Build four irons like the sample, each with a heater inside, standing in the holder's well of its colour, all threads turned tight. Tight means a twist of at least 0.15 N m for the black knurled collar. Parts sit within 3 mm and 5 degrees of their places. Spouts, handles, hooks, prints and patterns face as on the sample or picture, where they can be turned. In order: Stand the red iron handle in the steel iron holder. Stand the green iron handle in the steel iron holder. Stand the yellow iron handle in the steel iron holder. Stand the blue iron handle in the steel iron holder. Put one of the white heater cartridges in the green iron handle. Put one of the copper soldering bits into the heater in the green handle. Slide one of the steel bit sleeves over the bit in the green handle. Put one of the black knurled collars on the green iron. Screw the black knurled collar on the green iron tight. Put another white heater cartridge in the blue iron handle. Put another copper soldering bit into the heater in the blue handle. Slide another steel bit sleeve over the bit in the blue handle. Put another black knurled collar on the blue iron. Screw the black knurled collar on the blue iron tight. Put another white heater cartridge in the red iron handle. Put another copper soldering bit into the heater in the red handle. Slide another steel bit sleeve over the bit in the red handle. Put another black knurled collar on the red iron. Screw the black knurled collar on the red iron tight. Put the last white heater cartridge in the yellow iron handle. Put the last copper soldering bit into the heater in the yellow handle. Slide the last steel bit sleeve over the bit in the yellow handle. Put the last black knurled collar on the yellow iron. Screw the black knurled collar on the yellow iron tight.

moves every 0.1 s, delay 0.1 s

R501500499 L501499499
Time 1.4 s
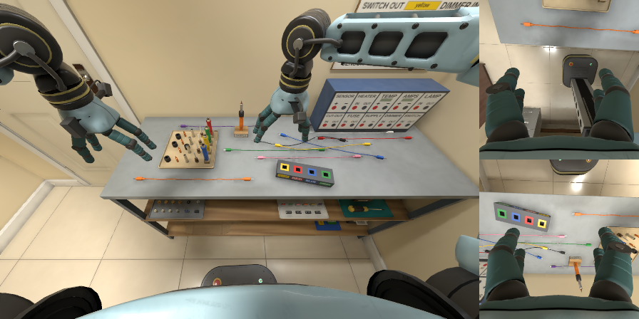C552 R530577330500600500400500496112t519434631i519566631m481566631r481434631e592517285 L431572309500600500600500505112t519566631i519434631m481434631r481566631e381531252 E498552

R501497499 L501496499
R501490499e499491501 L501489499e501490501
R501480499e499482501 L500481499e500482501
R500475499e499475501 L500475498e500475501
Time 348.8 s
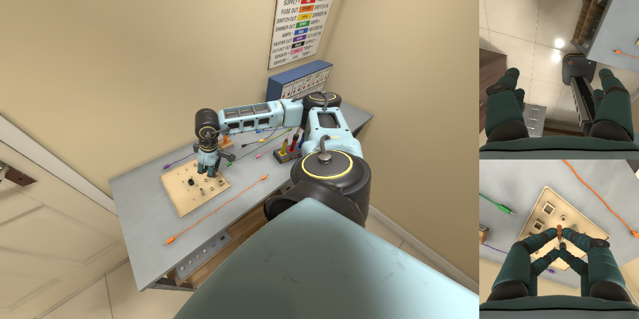C549 R479621340489599503471500404003t519491631i519510631m481505629r481494629e561559340 L394573227501600500562500579112t519566631i519434631m481434631r481566631e405531152 E448550

R555479531
R555480532
R556482532
R555482532e535481471
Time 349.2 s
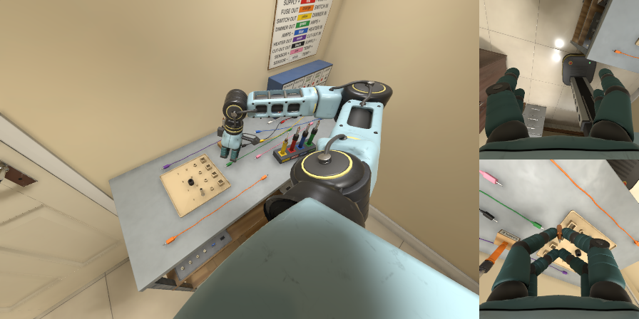C549 R498614352489599503471500404003t519491631i519510631m481505629r481494629e577549330 L394573227501600500562500579112t519566631i519434631m481434631r481566631e404531152 E448550

R555483531e529485472
R555484531500501500500e526487472
R556484531e521491475
R556485531
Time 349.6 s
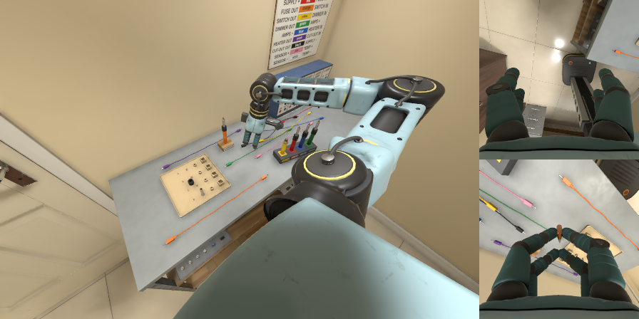C549 R518608364489599503471499404003t519491631i519510631m481505629r481494629e587544320 L393573227501600500562500579112t519566631i519434631m481434631r481566631e404531152 E448550

R555486531
R552489529
R548491527501500500500
R543493524
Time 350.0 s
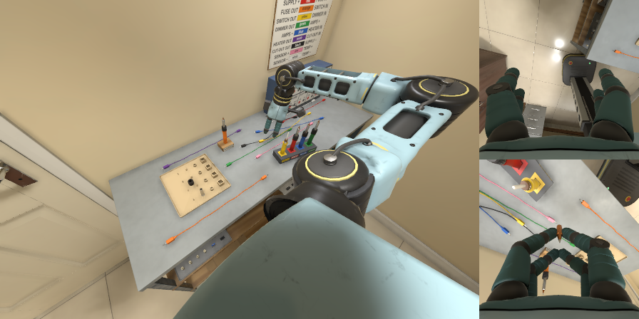C549 R537604375489599503471499404003t519491631i519510631m481505629r481494629e591542314 L393573227501600500562500579112t519566631i519434631m481434631r481566631e404531152 E448550

R537495520
R530499516
R522502512
R513505507
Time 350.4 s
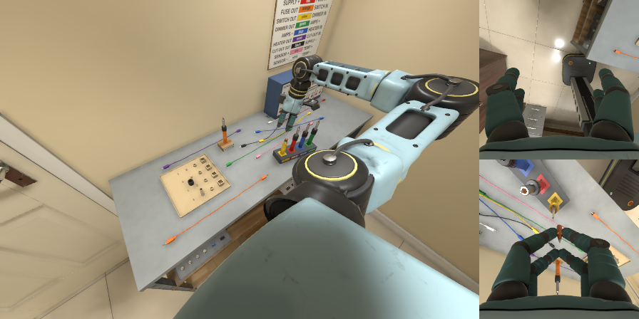C549 R549603382488599503471499404003t519491631i519510631m481505629r481494629e592542313 L393573227500600500562500579112t519566631i519434631m481434631r481566631e404531152 E448550

R506505503
R502504500
hold
hold
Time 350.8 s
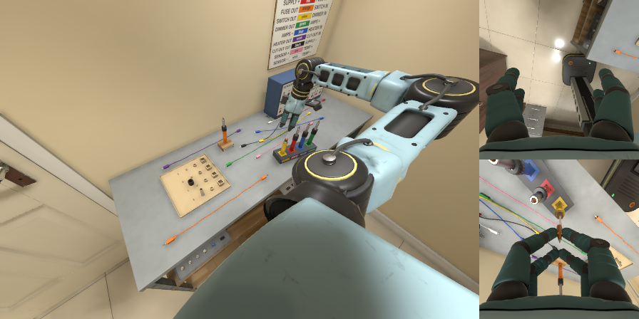C549 R551605383489599503471500404003t519491631i519510631m481505629r481494629e592542314 L393573227500600500562500579112t519566631i519434631m481434631r481566631e404531152 E448550

hold
hold
hold
R500499498
hold
R500499498
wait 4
Ri500487494
hold
R500499498
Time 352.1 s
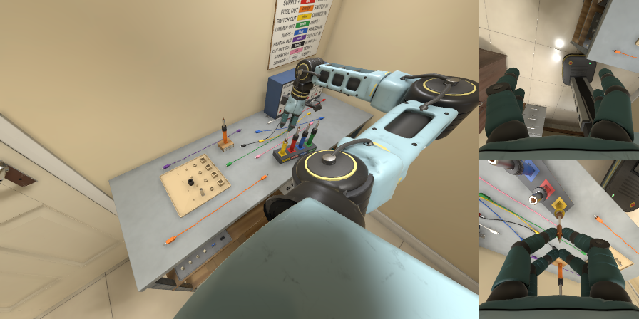C549 R550605383489599503471500404003t519491631i519510631m481505629r481494629e592542313 L393573227500600500562500579112t519566631i519434631m481434631r481566631e404531152 E448550

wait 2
R500500499
R500501498
R500502498
R500502498
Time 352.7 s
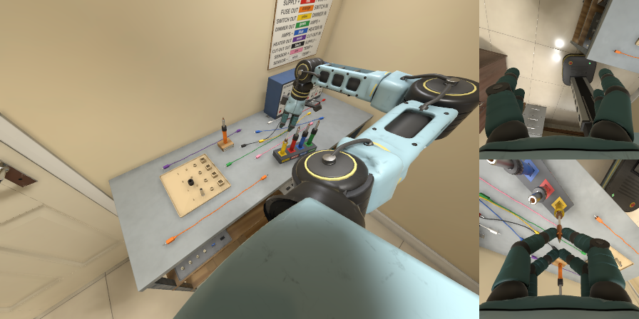C549 R550605382489599503471500404003t519491631i519510631m481505629r481494629e592542313 L393573227500600500562500579112t519566631i519434631m481434631r481566631e404531152 E448550

R500503499
R500503499
hold
hold
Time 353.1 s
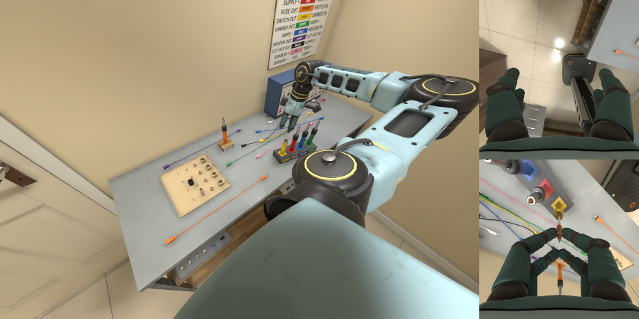C549 R550607383489599503471500404003t519491631i519510631m481505629r481494629e592542313 L393573227500600500562500579112t519566631i519434631m481434631r481566631e404531152 E448550

hold
R501504498e500504501
R501509499t500505498i500490496m500494497r500506497
R500512499t500502499i500497499m500498499r500502499
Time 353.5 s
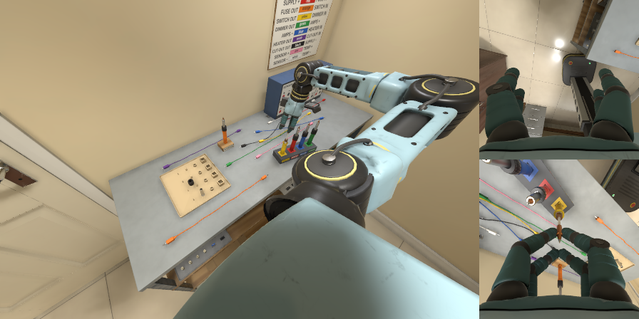C549 R550608382489599503471500404003t519491631i519510631m481505629r481494629e592543314 L393573227500600500562500579112t519566631i519434631m481434631r481566631e404531152 E448550

R500511499t500499500i500501500m500501500r500499500
R500508498t500497500i500503500m500503500r500497500
Rt500495500i500505500m500505500r500495500
Rr500496500
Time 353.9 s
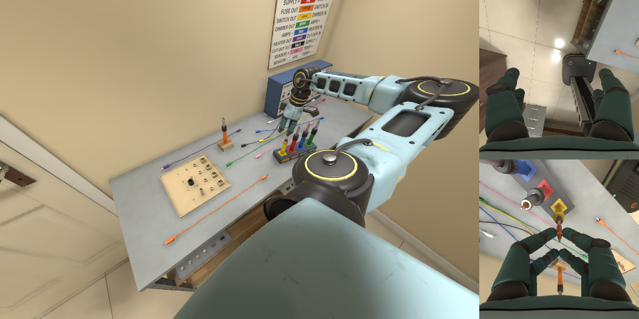C549 R550611382489599503471500404008t519488631i519513631m481508629r481491629e592543314 L393573227500600500562500579112t519566631i519434631m481434631r481566631e404531152 E448550

Rt500497500i500502500m500505501r500496501
Ri500501500m500505501r500496501
R501498499t500499500
R501495499m500503501r500497501
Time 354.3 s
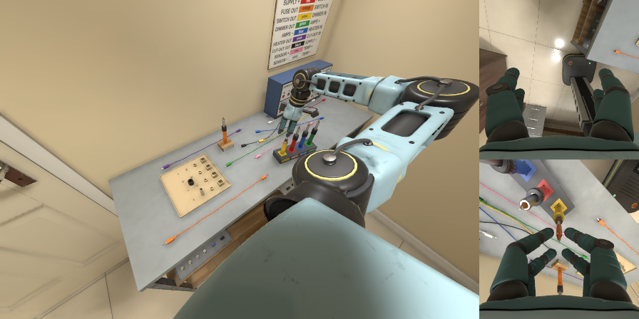C549 R550612382489599503471500404015t519485631i519516631m481513630r481487630e592543314 L393573227500600500562500579112t519566631i519434631m481434631r481566631e404531152 E448550

R500490499t500497500i500503500m500505501r500495501
R500482499
R498476498
R491475494
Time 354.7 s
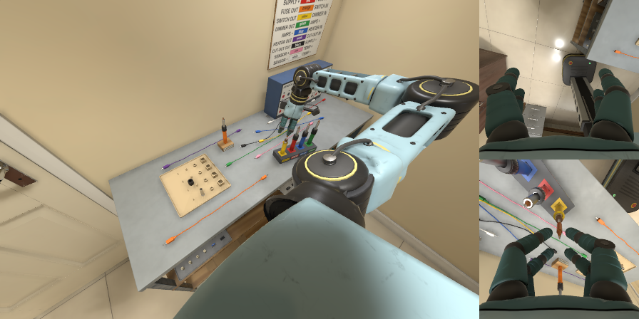C549 R550607382489599503471500404020t519482631i519518631m481518631r481482631e592542313 L393573227500600500562500579112t519566631i519434631m481434631r481566631e404531152 E448550

R482479488
R470487481
R459495475e498503504
R451502471
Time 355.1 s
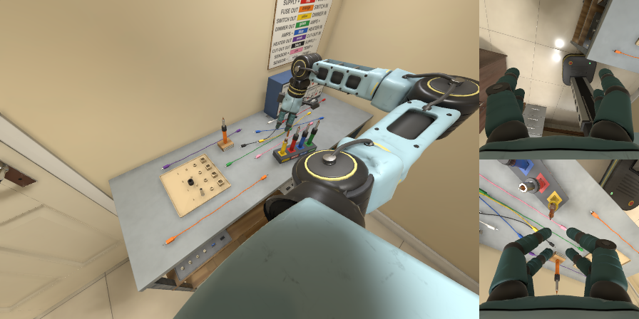C549 R543601378489599504470500404021t519482631i519518631m481518631r481482631e592542313 L393573227500600500562500579112t519566631i519434631m481434631r481566631e404531152 E448550

R447507469
R446511468
R446514467
R446516467
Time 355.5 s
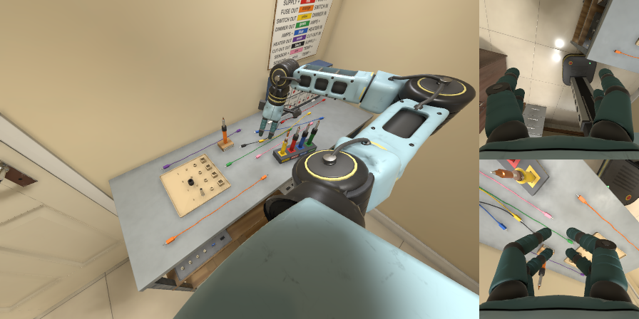C549 R523604367490599504471500404021t519482631i519519631m481518631r481482631e588543319 L393573227500600500562500579112t519566631i519434631m481434631r481566631e404531153 E448550

R446517468499499500500
R447519468
R447520469
R448521469
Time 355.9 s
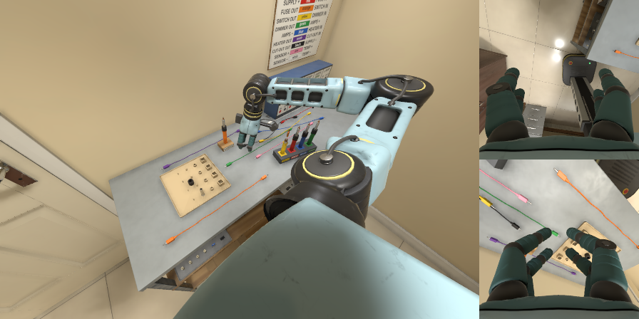C549 R504611356490600503471500404021t519482631i519519631m481518631r481482631e579548329 L393573227500600500562500579112t519566631i519434631m481434631r481566631e404531152 E448550

R448522469
R449524469
R449525469
R450526470e450525519
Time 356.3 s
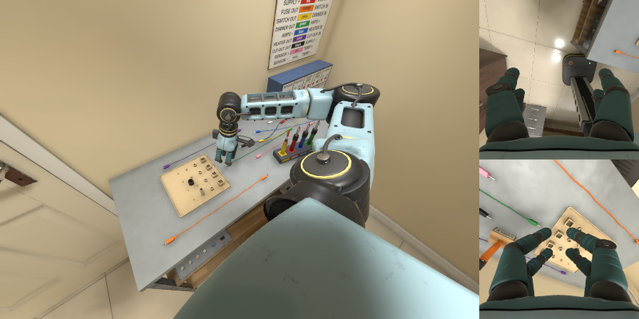C549 R485619345490600503471500404021t519482631i519519631m481518631r481482631e564558338 L394573227500600500562500579112t519566631i519434631m481434631r481566631e404531152 E448550

R452527471e449526514
R456528473e451525509
R461529475500500500500e455523505
R468529480
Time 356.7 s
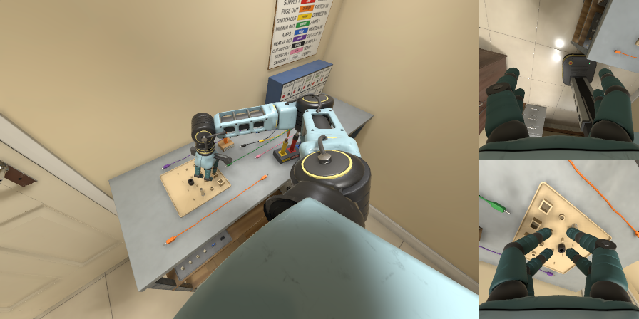C549 R468629335491600502471500404021t519482631i519519631m481518631r481482631e546567343 L394573227500600500562500579112t519566631i519434631m481434631r481566631e405531152 E448550

R476528485
R486526491
R494522496
R499517499
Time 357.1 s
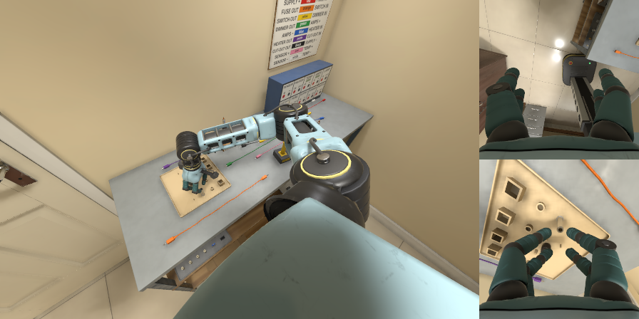C549 R459639330491600502471500404021t519482631i519519631m481518631r481482631e538573342 L394573227500600500562500579112t519566631i519434631m481434631r481566631e405531152 E448550

R500511500
hold
hold
hold
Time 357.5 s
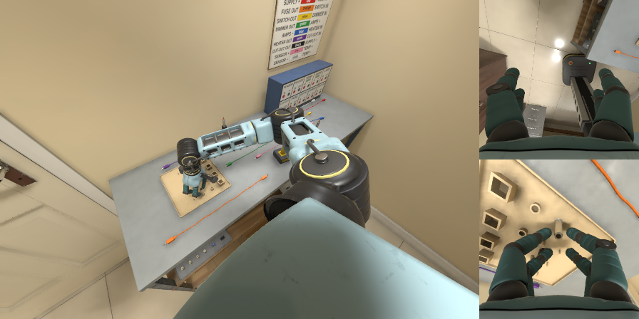C549 R459643330491600502471500404021t519482631i519519631m481518631r481482631e538574342 L394573227501600500562500579112t519566631i519434631m481434631r481566631e405531152 E448550

hold
hold
R502500500
hold
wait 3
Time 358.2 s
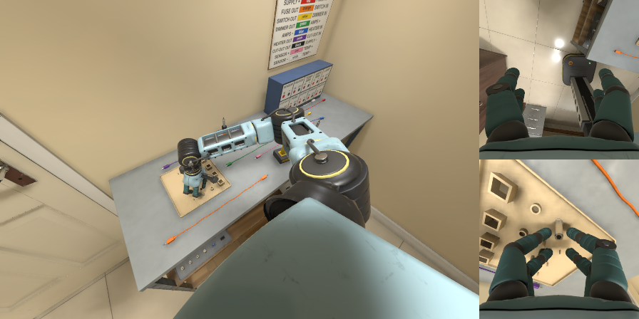C549 R459643330491600502471500404021t519482631i519519631m481518631r481482631e538574342 L394573227501600500562500579112t519566631i519434631m481434631r481566631e405531152 E448550

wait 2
R501501500t500504500i500495500m500495500r500505500
R501502500
R501502500t500504500i500495500m500495500r500505500
Rt500504500i500495500m500495500r500505500
Rt500504500i500496500m500496500r500504500
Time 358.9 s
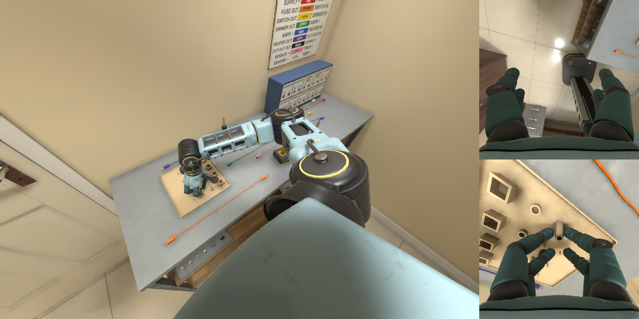C549 R459644330491600502471500404011t519486631i519513631m481513631r481487631e538574342 L394573227501600500562500579112t519566631i519434631m481434631r481566631e405531152 E448550

R501499500t500502500i500497499m500497499r500503499
R501496500t500504498i500493497m500493497r500506497
R501491500t500507496i500488494m500489495r500510495
R501482500i500488494r500510495
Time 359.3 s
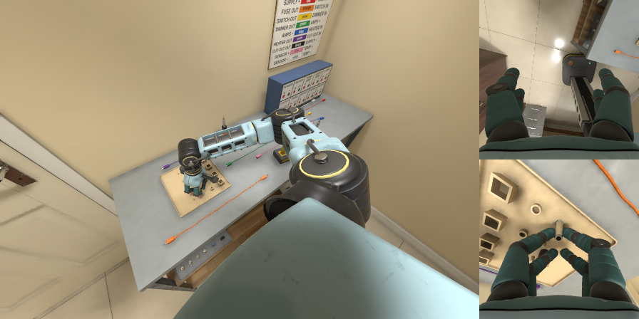C549 R459643330491600502471500404007t519488630i519511631m481507629r481493629e538573342 L394573227501600500562500579112t519566631i519434631m481434631r481566631e405531152 E448550

R503474501t500507497i500487495m500492497r500508497
R511468505i500488495
R520464510
R533464518
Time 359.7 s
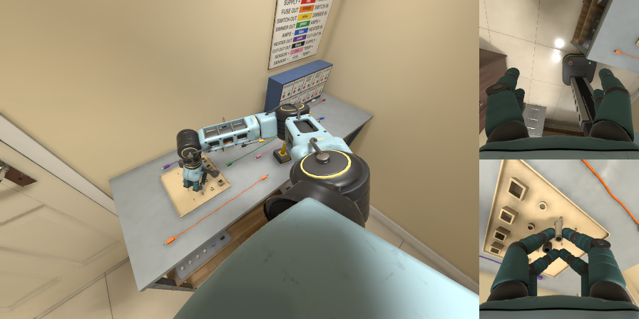C549 R462632332490599503471500404006t519488630i519511630m481506629r481494629e543569343 L394573227501600500562500579112t519566631i519434631m481434631r481566631e405531152 E448550

R542464523
R549467527
R552469529
R553471530
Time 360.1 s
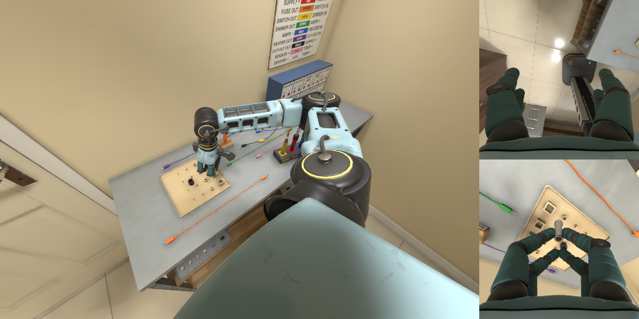C549 R478620341490599503471500404006t519488630i519511630m481506629r481494629e560560340 L394573227501600500562500579112t519566631i519434631m481434631r481566631e405531152 E448550

R554472530
R555474530
R555475530500500499500
R555476530
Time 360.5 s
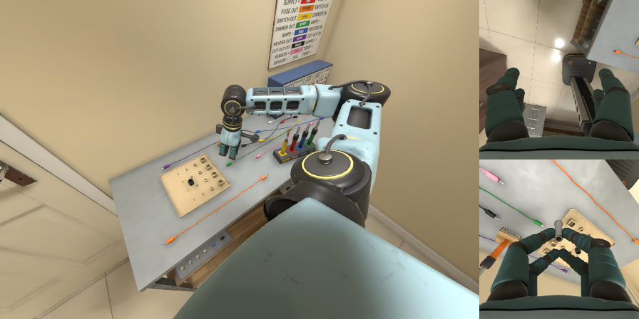C549 R498611352490599502471499404006t519488630i519511630m481506629r481494629e577550331 L394573227501600500562500579112t519566631i519434631m481434631r481566631e404531152 E448550

R555477531e530484472
R555478531e526489473
R556480531
R556481531
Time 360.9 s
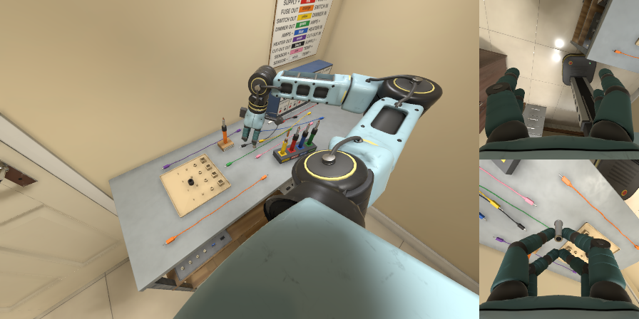C549 R517603364490599502471499404006t519488630i519511630m481506629r481494629e587545321 L393573227501600500562500579112t519566631i519434631m481434631r481566631e404531152 E448550

R555482530
R553483529
R550486527
R544489524e504499494
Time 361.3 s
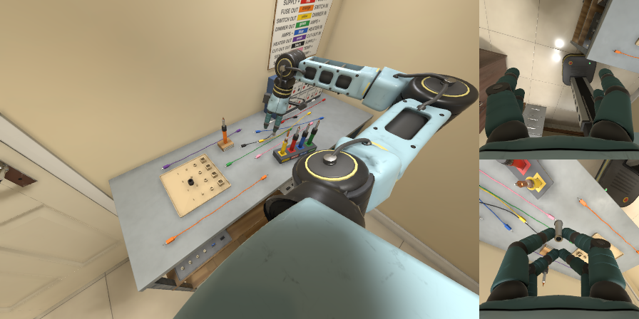C549 R537597375490599502471499404006t519488630i519511630m481506629r481494629e591542315 L393573227501600500562500579112t519566631i519434631m481434631r481566631e404531152 E448550

R538493521e502503498
R530497517
R524501512
R515504507
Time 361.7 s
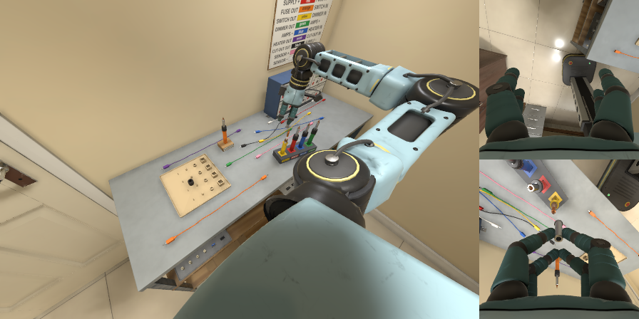C549 R549595382490599502471499404006t519488630i519511630m481506629r481494629e591543314 L393573227500600500562500579112t519566631i519434631m481434631r481566631e404531152 E448550

R507505502
hold
R500501499
R500500499
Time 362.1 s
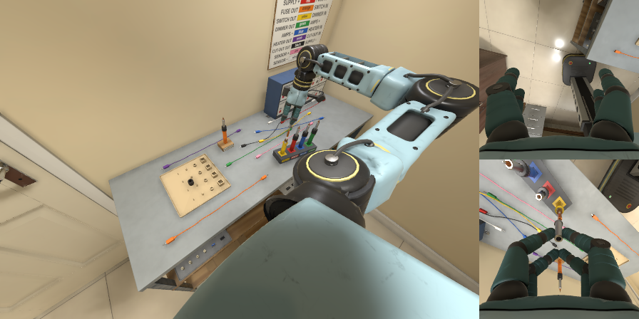C549 R550597383491600502471500404006t519488630i519511630m481506629r481494629e592543314 L393573227500600500562500579112t519566631i519434631m481434631r481566631e404531152 E448550

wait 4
R500499498
hold
R500499498
R500499498
hold
hold
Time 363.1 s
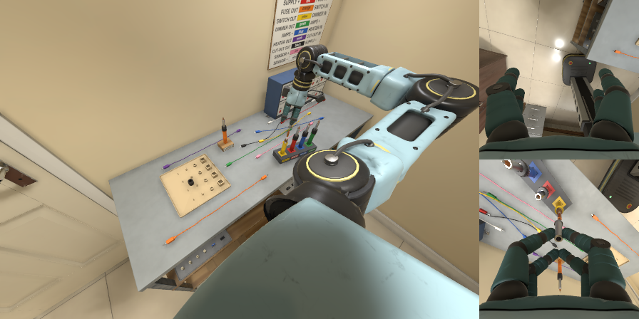C549 R550597383491600503471500404006t519488630i519511630m481506629r481494629e592543314 L393573227500600500562500579112t519566631i519434631m481434631r481566631e404531152 E448550

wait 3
R500500498
R500501497
R500502497
R500502498
R500502499
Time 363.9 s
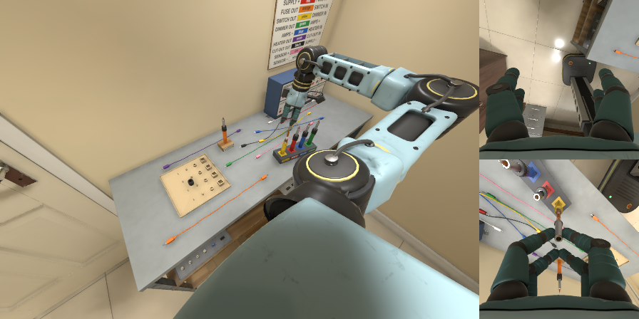C549 R550598382491600503471500404006t519488630i519511630m481506629r481494629e592543313 L393573227500600500562500579112t519566631i519434631m481434631r481566631e404531152 E448550

R500504499
R501507499
R501512499
R501517499
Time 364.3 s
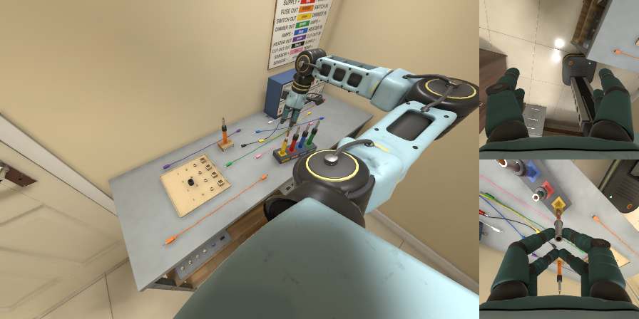C549 R550600382491600503471500404006t519488630i519511630m481506629r481494629e592543314 L393573227500600500562500579112t519566631i519434631m481434631r481566631e404531152 E448550

R500521498
R500522498
R500522499t500505498i500491496m500495497r500506497
R500520499t500502499i500497499m500498499r500502499
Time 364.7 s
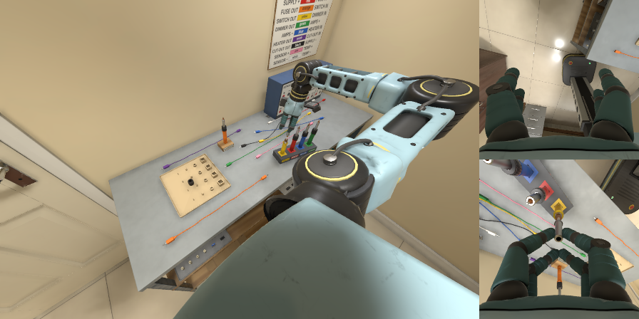C549 R550609382491600502471500404006t519488630i519511630m481506629r481494629e591543314 L393573227500600500562500579112t519566631i519434631m481434631r481566631e404531152 E448550

R501516499t500499500i500501500m500501500r500499500
R501510498t500497500i500503500m500503500r500497500
Rt500496500i500504500m500504500r500496500
hold
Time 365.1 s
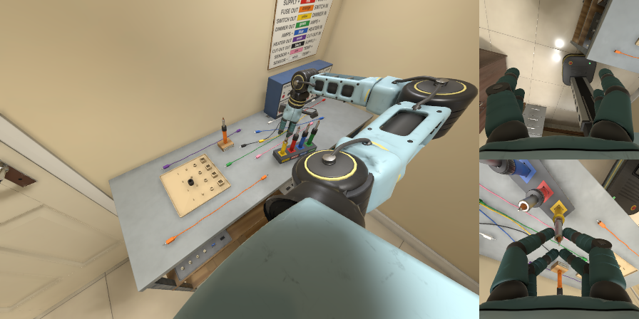C549 R550613382491600503471500404012t519485630i519514631m481509629r481491629e591543315 L393573227500600500562500579112t519566631i519434631m481434631r481566631e404531152 E448550

R500499499i500503500m500507501r500494501
Ri500503500m500507501r500494501
Rt500499500m500506501r500494501
R500495499t500499501m500504501r500496501
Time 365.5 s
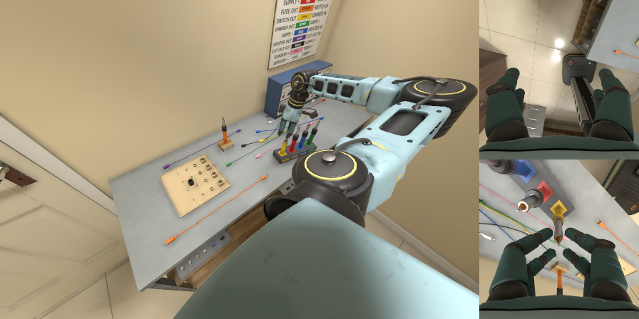C549 R550613382491600503471500404018t519483630i519517631m481515630r481485630e591543315 L393573227500600500562500579112t519566631i519434631m481434631r481566631e404531152 E448550

R500490499t500493501i500507500m500508501r500491501
R500482498t500492501i500507501m500508501r500491501
R497476497m500507500
R489477494500501500500i500503500m500504500e501502499
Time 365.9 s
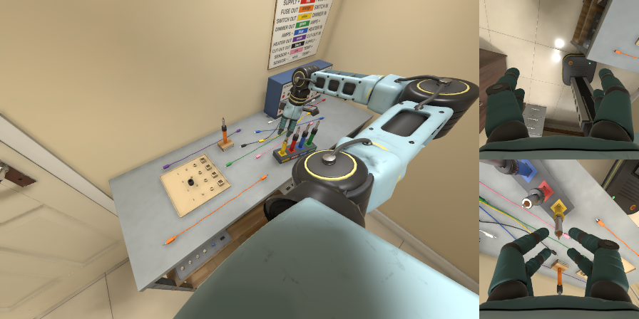C549 R550608382491600503471500404031t519476631i519523631m481523631r481477631e591542314 L393573227500600500562500579112t519566631i519434631m481434631r481566631e404531152 E448550

R478483491500502500500
R464492487500503501500
R453500483501504502500
R446507480501504502500
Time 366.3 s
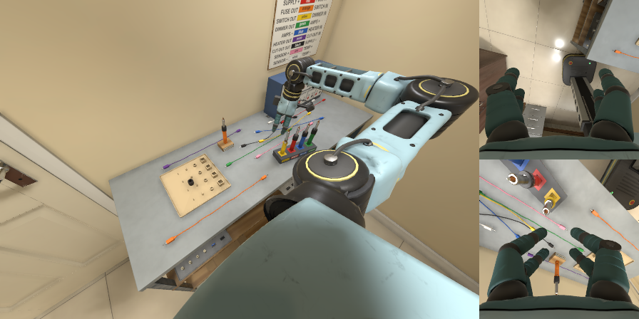C549 R538604378490599503468500405033t519475631i519524631m481525631r481475631e590543316 L393573227500600500562500579112t519566631i519434631m481434631r481566631e404531153 E448550

R443512478501505503500
R441515477500505503500
R441518477501505503500
R441519478501505503500
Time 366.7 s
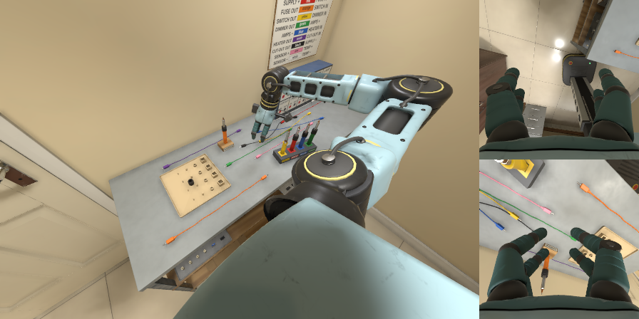C549 R517610371488599505462500408033t519475631i519524631m481525631r481475631e585545323 L393573227500600500562500579112t519566631i519434631m481434631r481566631e404531152 E448550

R442521478501505503500
R442521478501505504500
R443522477501504503500
R443523478501505503500
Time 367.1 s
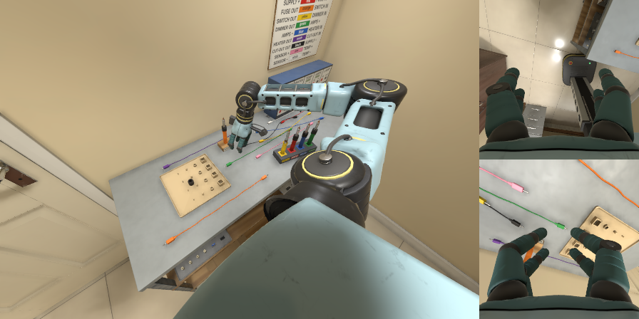C549 R496618363485599507456500410033t519475631i519524631m481525631r481475631e575551332 L394573227500600500562500579112t519566631i519434631m481434631r481566631e404531152 E448550

R443524478501505503500
R444525478501505503500
R444526478502505503500e453522518
R445527479502505503500e451523514
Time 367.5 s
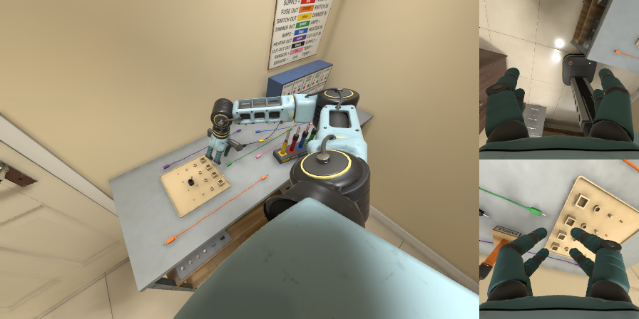C549 R475627355483598509451500413033t519475631i519524631m481525631r481475631e559561340 L394573227500600500562500579112t519566631i519434631m481434631r481566631e405531152 E448550

R445526480502505503500e450523510
R449526480502504503500e453524505
R453525482502504503500e454520502
R460524485502504502500e460518499
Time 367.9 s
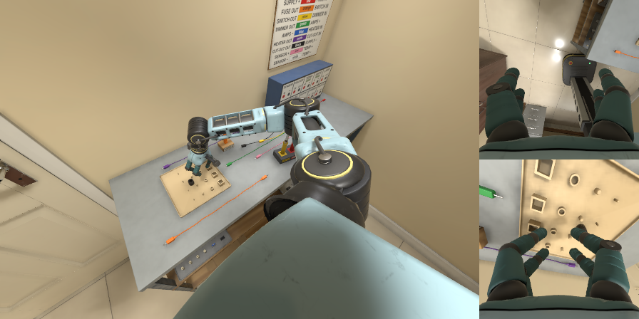C549 R456637348481597512446500416033t519475631i519524631m481525631r481475631e542569343 L394573227500600500562500579112t519566631i519434631m481434631r481566631e405531152 E448550

R467522488501503502500
R477521491501502501500
R486519494501501501500
R494515497
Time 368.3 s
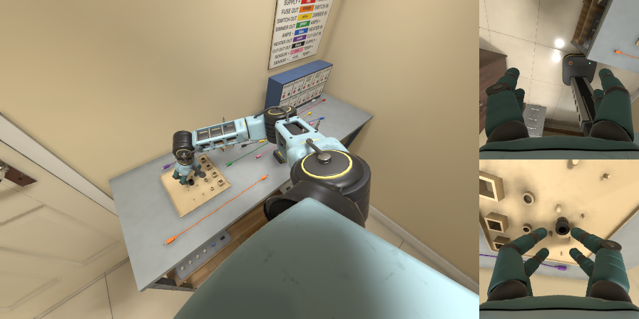C549 R446645344480597514443500418033t519475631i519524631m481525631r481475631e531574342 L394573227500600500562500579112t519566631i519434631m481434631r481566631e405531152 E448550

R499510499
R501505500
hold
hold
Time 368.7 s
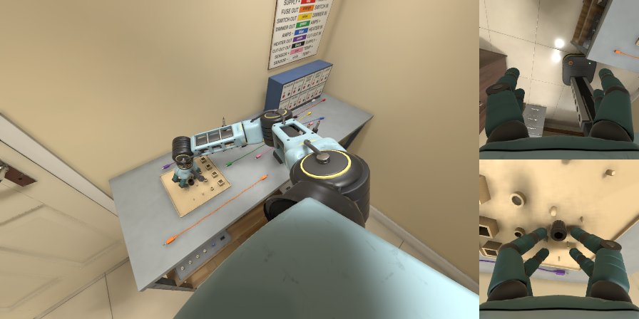C549 R445647344480597514443500418033t519475631i519524631m481525631r481475631e530575341 L394573227501600500562500579112t519566631i519434631m481434631r481566631e405531152 E448550

R501500500
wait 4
R501499500
hold
hold
R501500500
hold
hold
R501500499t500512500i500489500m500489500r500511500
R501501499t500504499i500495499m500494499r500506499
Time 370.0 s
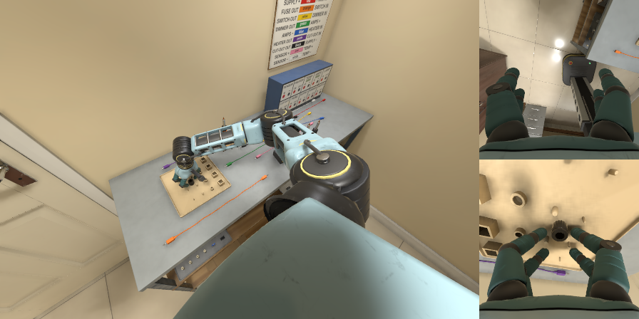C549 R445648345480597514443500418033t519475631i519524631m481524631r481475631e531575341 L394573227501600500562500579112t519566631i519434631m481434631r481566631e405531152 E448550

Rt500504500i500497500m500496500r500504500
Rt500501500m500495500r500505500
Rt500500501
Rt500499500r500505500
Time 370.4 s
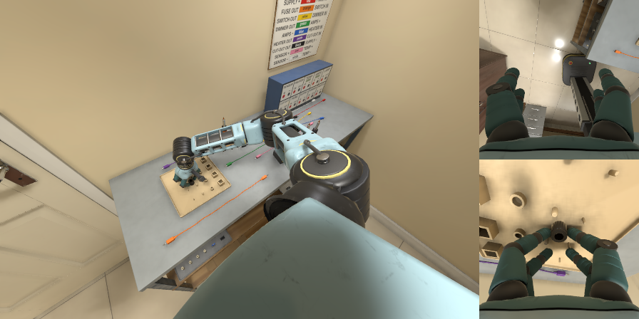C549 R445648345480597514443500418022t519481631i519520631m481517631r481483631e531575341 L394573227501600500562500579112t519566631i519434631m481434631r481566631e405531152 E448550

R501496499t500507498i500491498m500493498r500507498
R502491500t500513496i500482494m500486494r500514494
R508485502500498500500t500517493i500476490m500480490r500520490
R516481505500496500500t500515494m500485492r500515492
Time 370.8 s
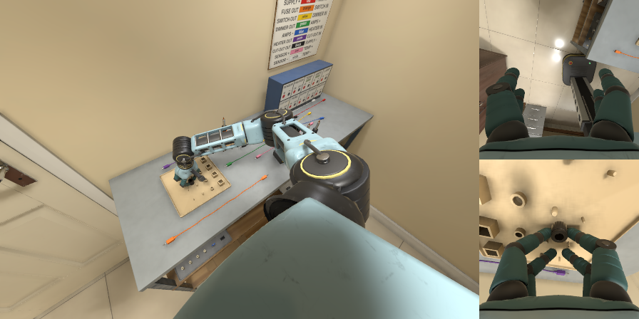C549 R446646345480597514443500418018t519484631i519518631m481507628r481493628e532574341 L394573227501600500562500579112t519566631i519434631m481434631r481566631e405531152 E448550

R527477509500492500500t500516494i500476490m500487494r500513494
R536475512500488500500t500515494m500488494
R546472515500485500500
R553471517499483500500
